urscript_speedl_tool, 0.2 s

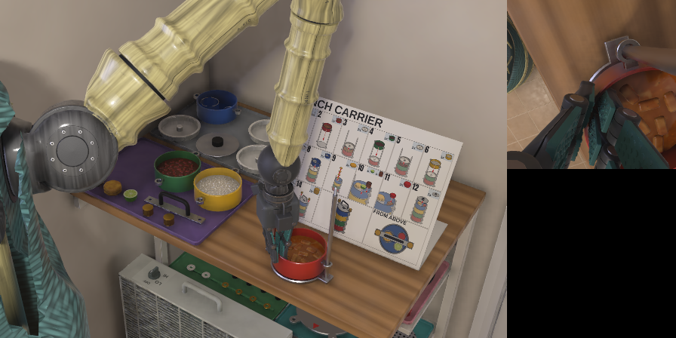R 75 1066 1176, 2 100 1, 95 -2 30, 8. Base. Camera 1985, 1 59 81, 100 -2 0

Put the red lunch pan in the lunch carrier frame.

speedl(in_tool([0.000, 0.000, 0.000, 0.00, 0.00, 0.00]), a=5)
rq_move(254)
set_base([0.000, 0.000, 0.00])
